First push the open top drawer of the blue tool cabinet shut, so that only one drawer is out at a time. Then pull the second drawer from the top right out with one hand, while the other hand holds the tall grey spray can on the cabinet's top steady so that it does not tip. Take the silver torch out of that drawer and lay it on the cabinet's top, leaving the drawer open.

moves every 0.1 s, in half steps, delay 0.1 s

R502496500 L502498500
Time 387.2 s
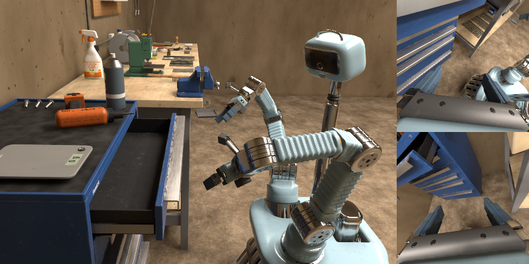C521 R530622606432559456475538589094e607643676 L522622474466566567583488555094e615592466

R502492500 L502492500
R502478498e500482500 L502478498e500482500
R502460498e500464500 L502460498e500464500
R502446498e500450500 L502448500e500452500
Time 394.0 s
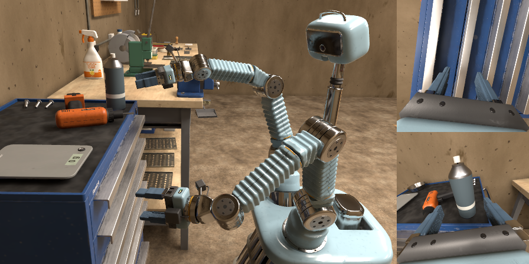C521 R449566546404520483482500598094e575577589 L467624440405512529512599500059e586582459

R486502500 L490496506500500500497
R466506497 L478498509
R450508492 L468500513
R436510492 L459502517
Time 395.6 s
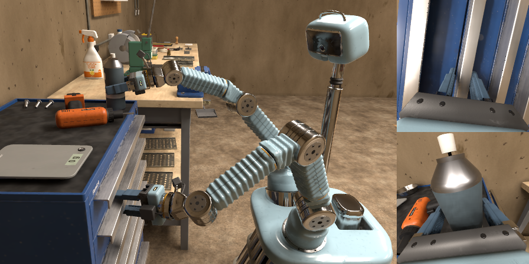C521 R424572542404521483482500598072e549593579 L451626446405512528513599500027e573585460

hold
hold
hold
hold
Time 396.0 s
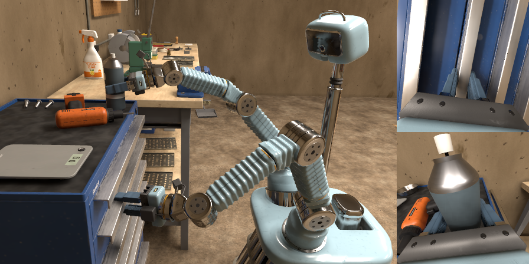C521 R424572542404521483482500598070e549593579 L451626446405511528511599500026e573585460

L510492502
L518492503
L534492501
L550492502
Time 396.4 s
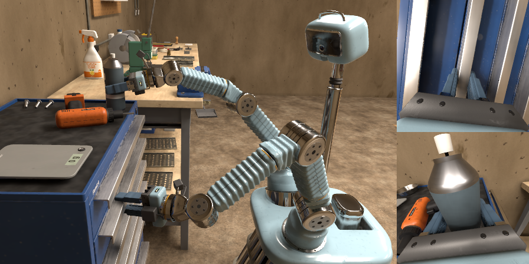C521 R424572542404521483482500598070e549593579 L453626446405509528510600500026e575585460

L574494500
L588494501
L600492501
L608492501
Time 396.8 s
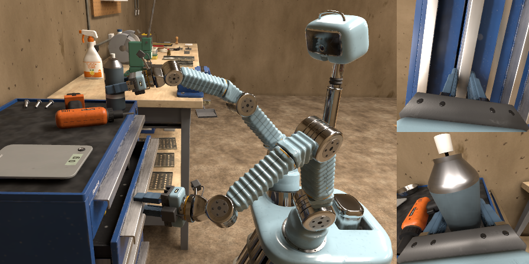C521 R424572542404521483482500598070e549593579 L469626446404509528510600500026e589581459

L614492502
L614492502
L614492502
L614494502
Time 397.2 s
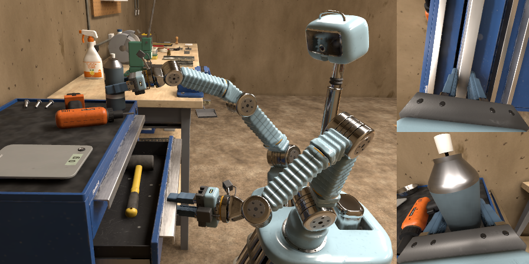C521 R424572542404521483482500598070e549593579 L492626446404509528510600500026e610579461

L614494502
L612494501
L612494501e603518533
L614494500
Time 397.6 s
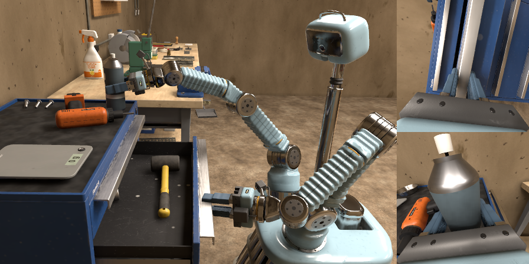C521 R424572542404521483482500598070e549593579 L517626447405510528510599500026e631581466

L612494500
L606494501
L590494501
L572494500
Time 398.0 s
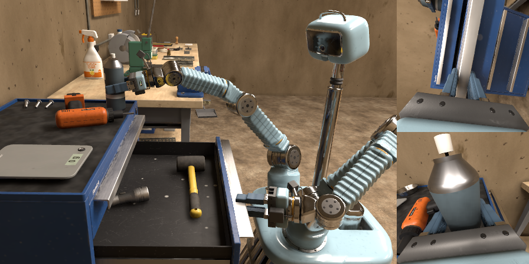C521 R424572542404521483482500598070e548593579 L536626447405510529511599500026e647586477

L550494500
L532494501
L516494500
L508494500
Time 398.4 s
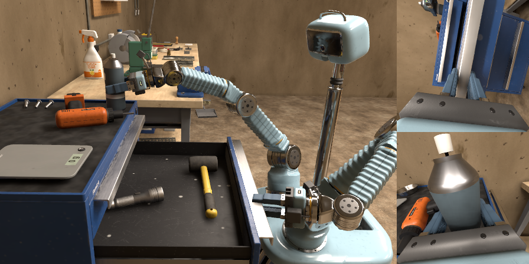C521 R424572542404521483482500598070e548593579 L543626447405510529510599500026e651588481

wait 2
R504498502500500500525 L506494500500500496530
hold
L506494500
R506494502 L504498500
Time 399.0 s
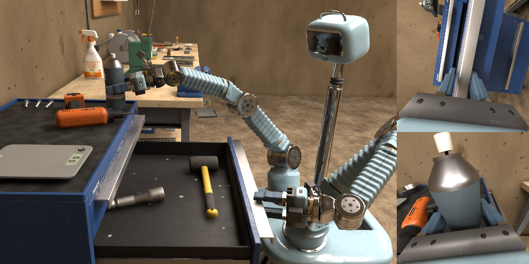C521 R424572542404521483482500598091e549593579 L543625447405510529511599500050e652588482

R512492502 L512496496
R522490505 L524492493502500500505
R540488509 L536476485506496500500
R560484512 L541456477510492498506
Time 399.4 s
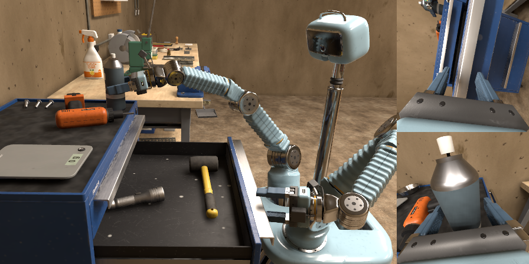C521 R427571542404521483482500598094e554589581 L546625446405511529512599501061e653588485

R580474514 L523430473518488499500
R588468517e585452527 L497412472526484497500
R578464516e571464524 L475408477532482497500
R564462512 L464414485534480497503
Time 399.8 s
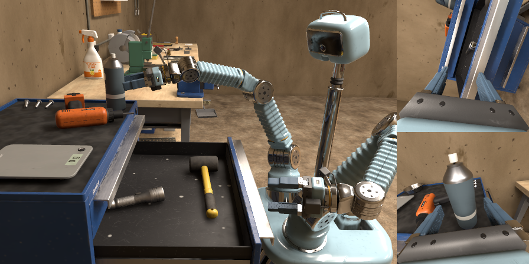C521 R443566545404520483482500598094e570579586 L549610440403509521513598517067e651587492

R544468509 L456432493534478497500
R528478507 L450452502532476497500
R512490502 L442480514532476497500
R506494502 L437500524532478495500
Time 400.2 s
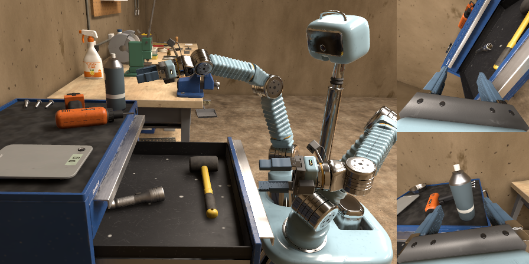C521 R451561547404521483482500598094e575577589 L539598439401509508511590541070e647584497

L435514530532478495500e479490521
R502496502 L435522532532478495503
L435526534532478493500
L437526534532478493504
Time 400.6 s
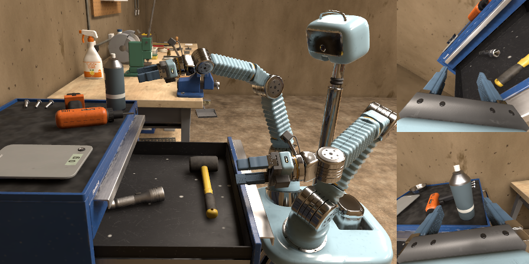C521 R451561547404521483482500598094e575577589 L526602444401512495506578562070e643582500

L437526534532476493500
L437526534532478493505
L437528534532478491500
L437528534532478491500
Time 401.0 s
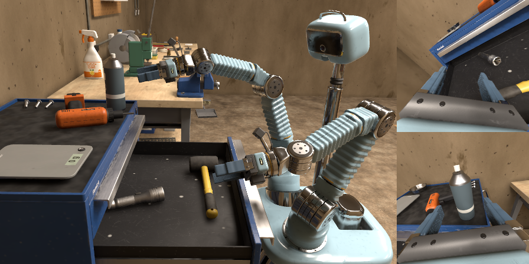C521 R451561547404521483482500598094e575577589 L512607451403519483498561579075e636579498

L439526534530478493500
L439526534530478493500
L439526536532478493503
L437526536532480493500
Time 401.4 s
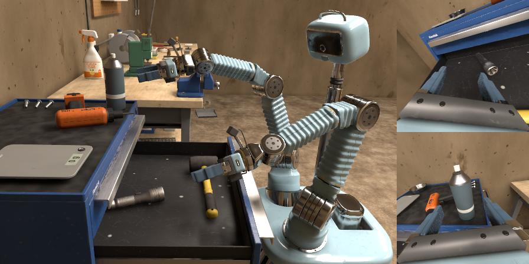C521 R451561547404521483482500598094e575577589 L497614458409531472486540591078e622575504

L437528536532480493500
L439528536532480493500
L441524536530480493500
L447520532526482495500
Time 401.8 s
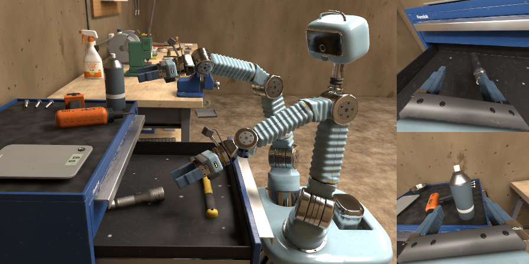C521 R451561547404521483482500598094e575577589 L485620465415541468475522594078e607573506

L459514523518488497500
L476508515512492498500
hold
hold
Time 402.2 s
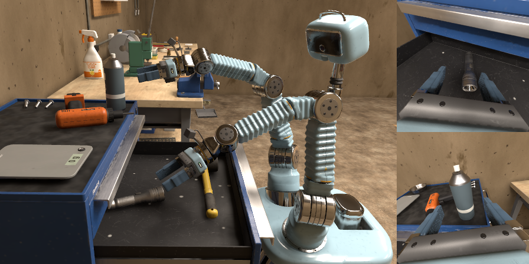C521 R451561547404521483482500598094e575577589 L477623469419547466467510594078e600573507

L502496500
hold
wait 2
R504494500
L502496498
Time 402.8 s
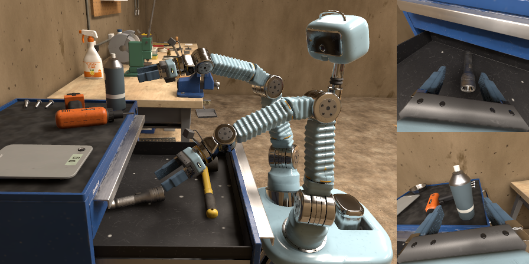C521 R451561547404521483482500598094e575577589 L477623469418547466467510594078e600573507

R504494500
hold
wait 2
L498504502
L490512504502498498497
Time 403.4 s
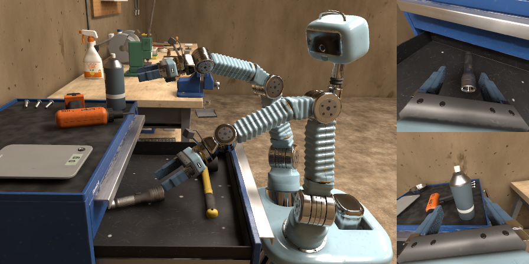C521 R451561547404521483482500598094e575577589 L477623469418547466467510594078e600573507

L478524505504498498500
L472534505504496500497
L470540505504496500500
L472540507504498500500
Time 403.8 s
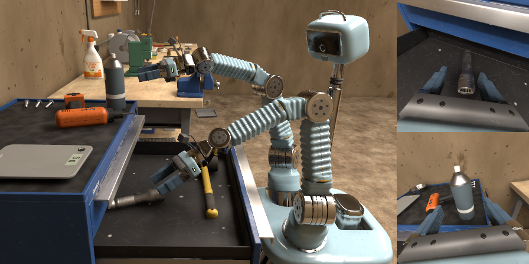C521 R451561547404521483482500598094e575577589 L471631470420549465465508593073e591575511

L480530503
L490520502
L498508500
hold
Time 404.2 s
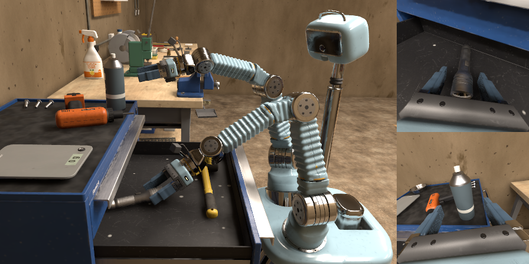C521 R451561547404521483482500598094e575577589 L468636470420549466465507593073e586577514

hold
L502498500500500500460
L502498500500500500460
L502496502500500500460
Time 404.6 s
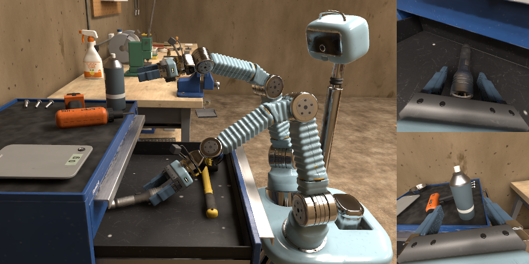C521 R451561547404521483482500598094e575577589 L468636470420549466465507593056e586577514

L502496502500500500460
L502496500500500500490
L502496500500500500490
L502496500500500500490
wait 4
L506488500
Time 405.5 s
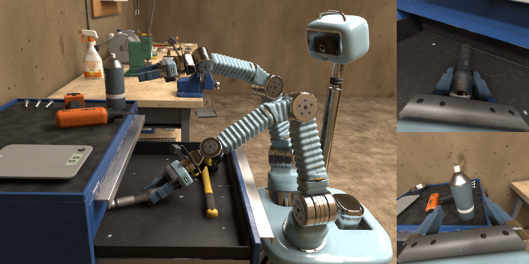C521 R451561547404521483482500598094e575577589 L468636470420549466465507593045e586577514

L516478502
L534468505
L552462506
L568456508
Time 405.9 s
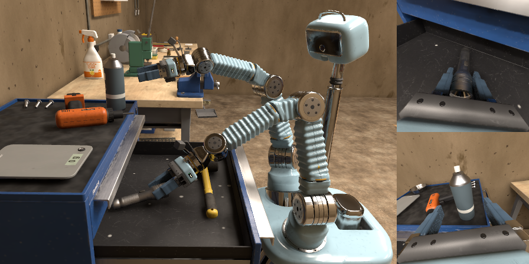C521 R451561547404521483482500598094e575577589 L474631471420549466465507593045e594575512

L578450508
L568446506
L550446506
L530454503
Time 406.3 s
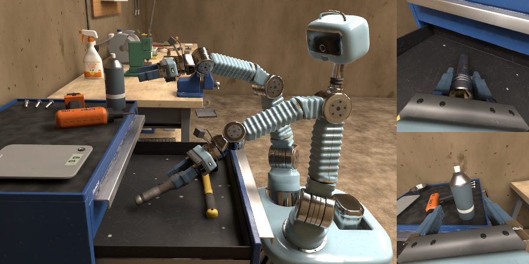C521 R451561547404521483482500598094e575577589 L487621472420549466465507593044e611573505

L518466503
L508482500
hold
hold
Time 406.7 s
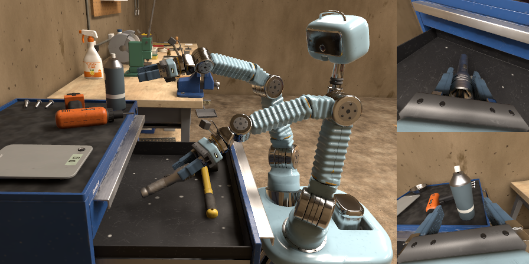C521 R451561547404521483482500598094e575577589 L489617473420549466465507593044e615574503

hold
L504486500
L504472500500502502500
L502452500500506504500
L502432500500508504500
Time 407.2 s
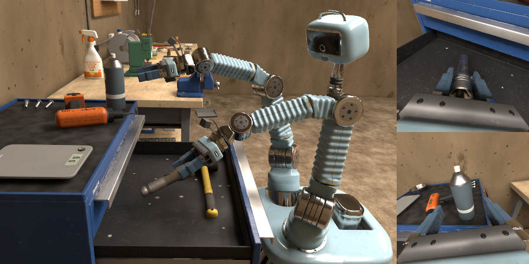C521 R451561547404521483482500598094e575577589 L490614473419549467466507594044e616573499

L502410498502510504500
L502394496502512506500e512504424
L500384496502514508500
L494380496500514508500e490506434
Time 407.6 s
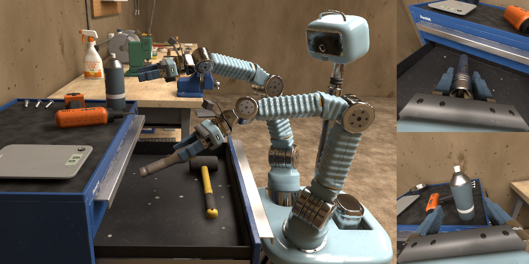C521 R451561547404521483482500598094e575577589 L490596472416547474473505596044e619574485

L480384497502514508500
L462390497502516508500
L436406498502516508500
L414428501502514508500
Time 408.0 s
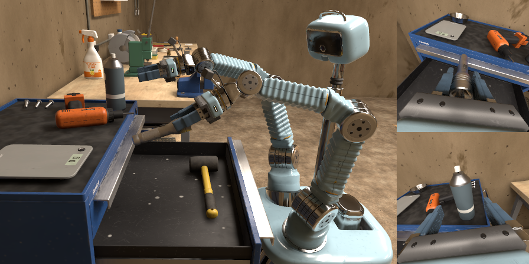C521 R451561547404521483482500598094e575577589 L484573471412544484484503599044e608575473

L398456501502512508500
L390478503502510508500
L386496502502508508500
L388506504500508508500
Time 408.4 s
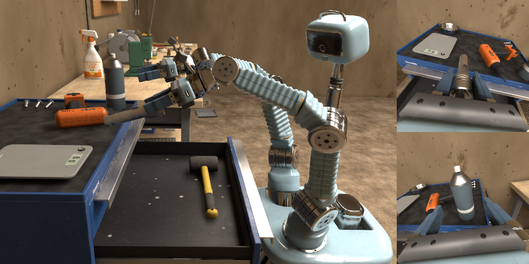C521 R451561547404521483482500598094e575577589 L463567471409541492492501600044e582581463

L388510504500508506500
L390512505500506506500
L398516505502504504500
L412518505500504506500
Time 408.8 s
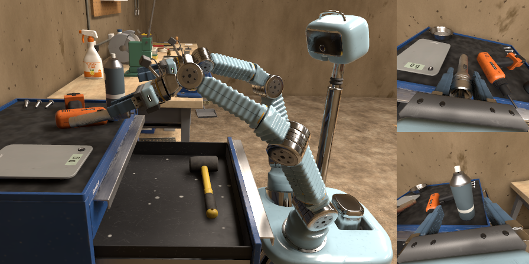C521 R451561547404521483482500598094e575577589 L439570471408539497497500600044e557592465

L440526504
L464532503
L486532500500500502500
L494532502
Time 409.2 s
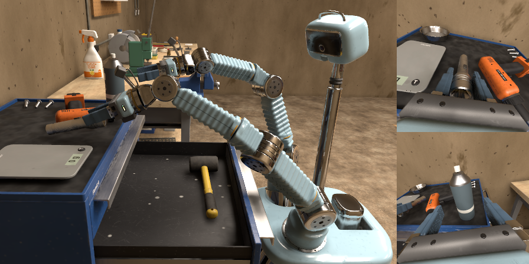C521 R451561547404521483482500598094e575577589 L427577471407537498498500600044e550597467

L502526500
L504520502
L504510502
L504502502500500498500
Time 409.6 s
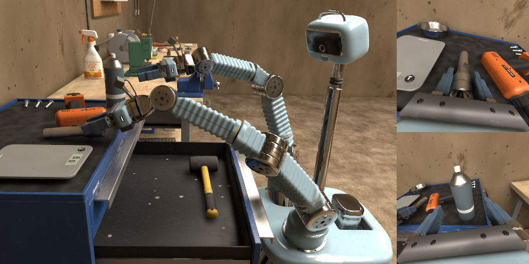C521 R451561547404521483482500598094e575577589 L427583471407537498498500600044e553596463

hold
hold
hold
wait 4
L504500504
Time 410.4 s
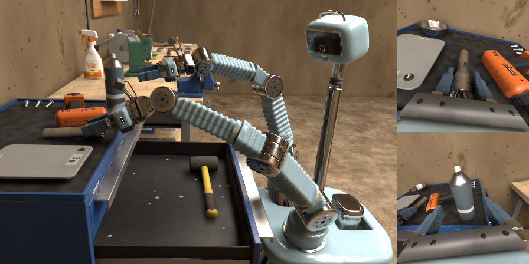C521 R451561547404521483482500598094e575577589 L427583471407537498498500600043e553596463

L504504504
L504504502
L502502500500500500518
hold
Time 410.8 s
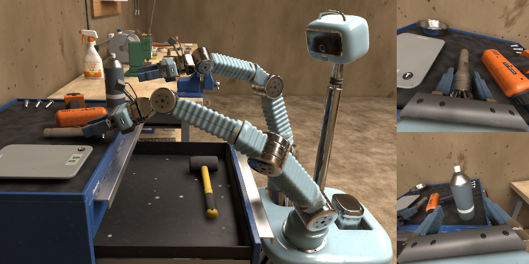C521 R451561547404521483482500598094e575577589 L427584472407537498498500600048e554595463

L504498502
hold
L506494502
L506486500
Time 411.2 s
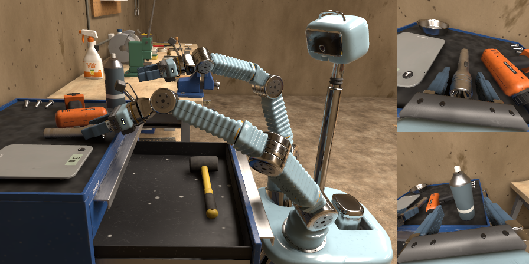C521 R451561547404521483482500598094e575577589 L427584472407537498498500600061e554595463

L514474500500500500503
L530454503
L550440504
L574438502
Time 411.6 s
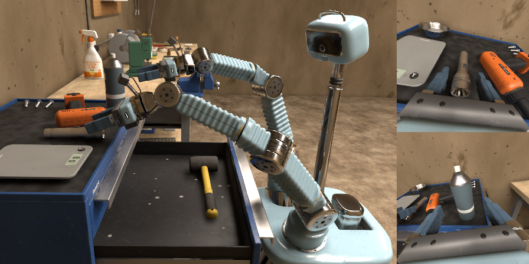C521 R451561547404521483482500598094e575577589 L433577472407537498498500600064e557593463

L590446501500500500503
L594454501
L584460503
L562472502
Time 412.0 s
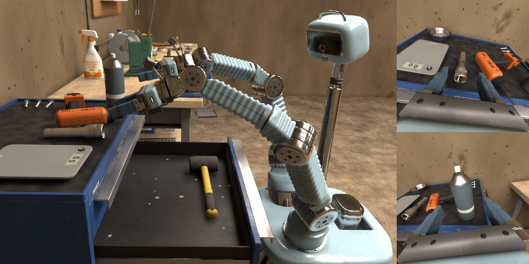C521 R451561547404521483482500598094e575577589 L450568472407537498498500600067e574585461

L540480501
L518490501
hold
hold
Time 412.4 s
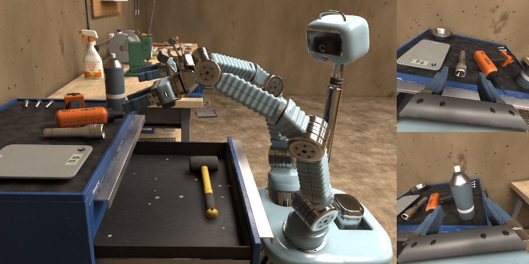C521 R451561547404521483482500598094e575577589 L455565472407537498498500600067e579583461

hold
hold
hold
hold
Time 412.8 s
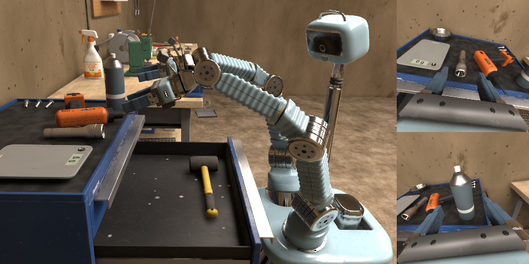C521 R451561547404521483482500598094e575577589 L455565472407537498498500600067e578583461

hold
hold
hold
hold
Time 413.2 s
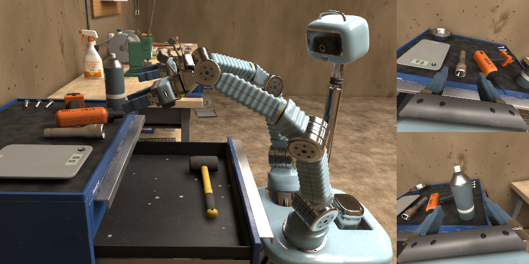C521 R451561547404521483482500598094e575577589 L455565472407537498498500600067e578583461

done
